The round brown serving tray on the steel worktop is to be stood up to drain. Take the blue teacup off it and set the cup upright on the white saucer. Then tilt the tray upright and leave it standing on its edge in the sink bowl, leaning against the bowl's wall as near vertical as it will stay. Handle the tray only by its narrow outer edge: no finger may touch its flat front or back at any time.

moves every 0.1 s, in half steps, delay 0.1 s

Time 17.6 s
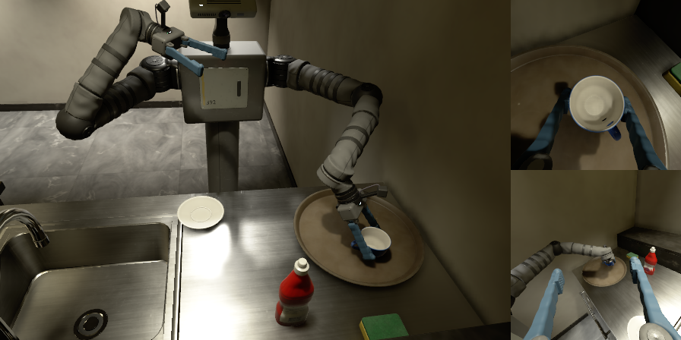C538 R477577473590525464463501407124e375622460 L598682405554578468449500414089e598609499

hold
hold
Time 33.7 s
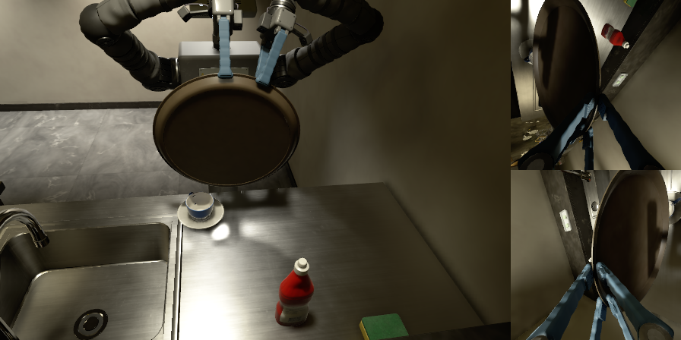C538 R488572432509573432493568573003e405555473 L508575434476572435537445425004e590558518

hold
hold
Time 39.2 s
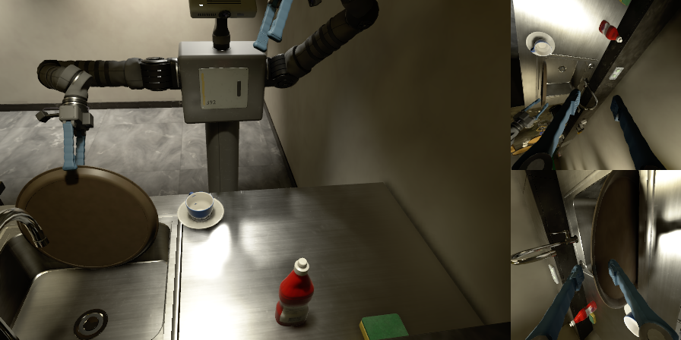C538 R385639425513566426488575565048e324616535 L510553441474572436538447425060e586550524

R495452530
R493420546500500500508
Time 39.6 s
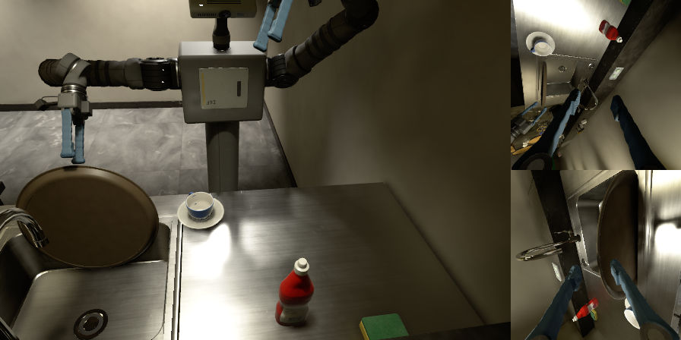C538 R384630430513565425489576564056e324616538 L510553441474572436538447425060e586550524

R493386546
R495402536
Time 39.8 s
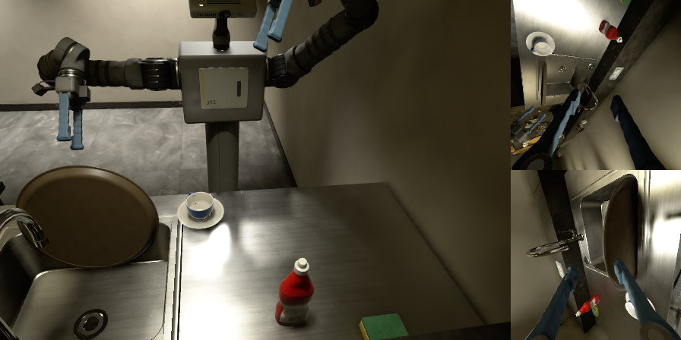C538 R383620435513566426489576565070e324616538 L510553441474572436538447425060e586550524

R499440522
hold
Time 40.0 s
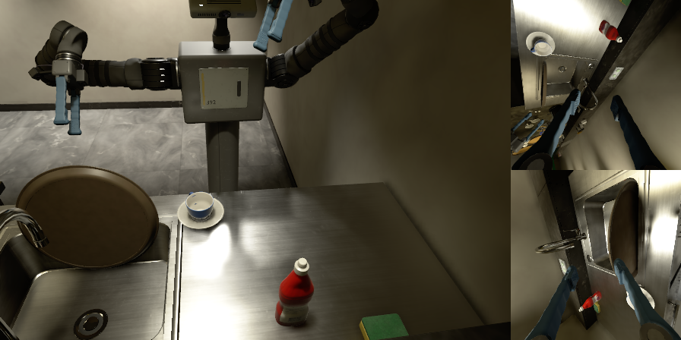C538 R383611438513566426488575565070e324615536 L510553441474572436538447425060e586550524

hold
hold
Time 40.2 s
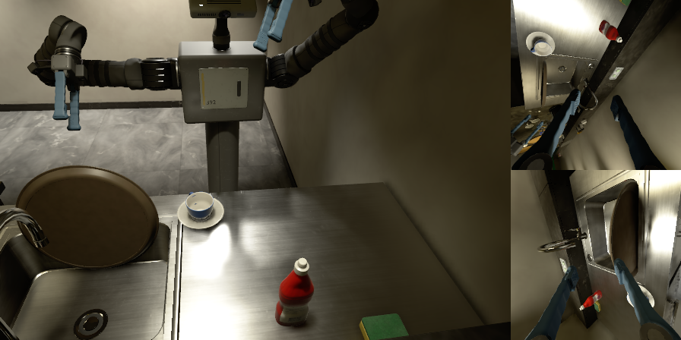C538 R383610439513566426488575565070e324614534 L510553441474572436538447425060e586550524

hold
hold
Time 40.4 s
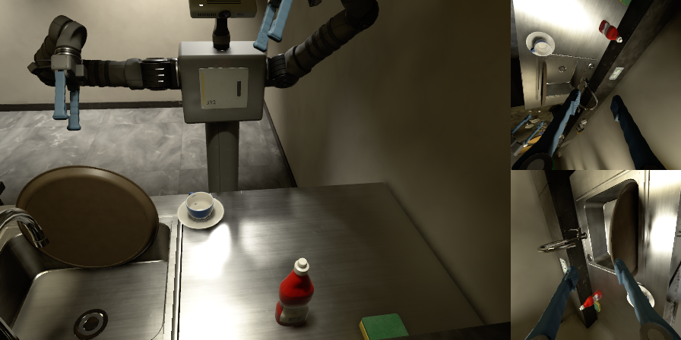C538 R383610439513566426488575565070e324614534 L510553441474572436538447425060e586550524

hold
hold
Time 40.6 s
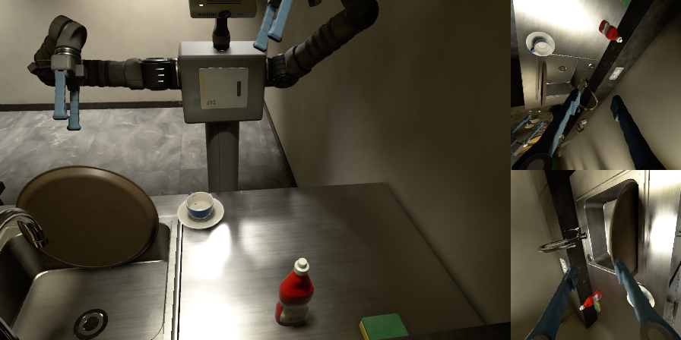C538 R383610439513566426488575565070e324614534 L510553441474572436538447425060e586550524

hold
hold
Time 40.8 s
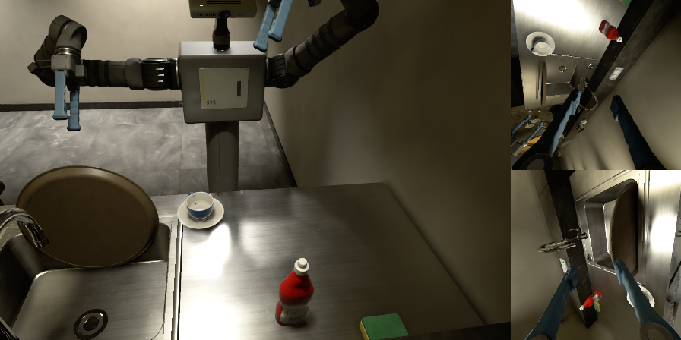C538 R383610439513566426488575565070e324614534 L510553441474572436538447425060e586550524

hold
hold
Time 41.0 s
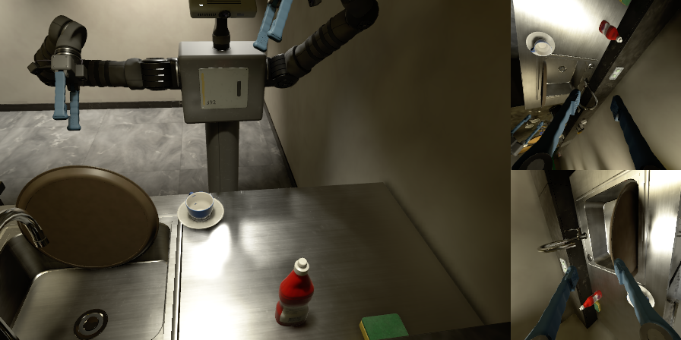C538 R383610439513566426488575565070e324614534 L510553441474572436538447425060e586550524

done
